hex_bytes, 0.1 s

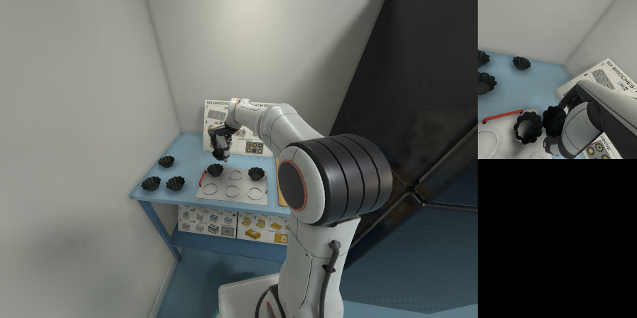R -91 477 632, -1 100 0, -57 -1 82, 43, tips 21 20 177, 21 108 178, 9 62 98, -14 58 88, -31 57 79. Base. Head -10 39. Camera 1441, 0 63 78, 100 0 0

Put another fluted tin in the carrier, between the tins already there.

79E711812800800800B5D80080080080080080080080680D8008008008077F280E800800800800800
